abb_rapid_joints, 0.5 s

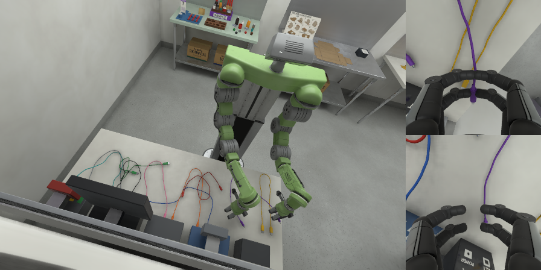R joints -25 26 33 51 127 137 25, 579 27 63, 3 0 -100, -60 80 -2, 22, tips 18 -19 131, 18 19 130, -18 19 130, -18 -19 131. L joints 9 -8 64 60 129 138 57, 536 262 69, 13 -1 -99, -46 89 -6, 0, tips 19 5 129, 18 -4 129, -18 -10 129, -18 11 129. Torso joints 720. Base. Camera 894 -230 1124, -59 -3 -81, -23 96 14
T_ROB_R: MoveAbsJ [-24.7,26.1,32.6,50.7,127.1,137.2,25.4], vmax, fine, tool0;
T_ROB_R: g_MoveTo 22.2;
T_ROB_R: Set_thumb [18.3,-19.0,130.6];
T_ROB_R: Set_index [18.4,19.2,130.5];
T_ROB_R: Set_middle [-18.4,19.3,130.5];
T_ROB_R: Set_ring [-18.4,-19.4,130.9];
T_ROB_L: MoveAbsJ [8.9,-8.3,63.8,59.6,129.2,137.9,56.7], vmax, fine, tool0;
T_ROB_L: g_MoveTo 0.0;
T_ROB_L: Set_thumb [18.6,5.3,129.1];
T_ROB_L: Set_index [18.4,-4.0,129.0];
T_ROB_L: Set_middle [-18.4,-10.1,128.8];
T_ROB_L: Set_ring [-18.4,10.8,128.8];
Set_torso [719.8];
Set_base [0.0,0.0,0.0];

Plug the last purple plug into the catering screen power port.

T_ROB_R: MoveAbsJ [-28.3,40.7,16.1,42.5,138.3,121.5,39.5], vmax, fine, tool0;
T_ROB_R: g_MoveTo 22.1;
T_ROB_R: Set_thumb [18.3,-18.6,130.5];
T_ROB_R: Set_index [18.4,18.8,130.4];
T_ROB_R: Set_middle [-18.4,18.9,130.4];
T_ROB_R: Set_ring [-18.4,-19.5,130.8];
T_ROB_L: MoveAbsJ [10.0,-8.9,65.0,59.3,128.3,138.9,54.8], vmax, fine, tool0;
T_ROB_L: g_MoveTo 0.2;
T_ROB_L: Set_thumb [18.0,-15.1,111.1];
T_ROB_L: Set_index [18.4,26.8,99.1];
T_ROB_L: Set_middle [-18.4,21.0,101.9];
T_ROB_L: Set_ring [-18.4,-20.9,101.0];
Set_base [-0.1,-0.1,0.0];
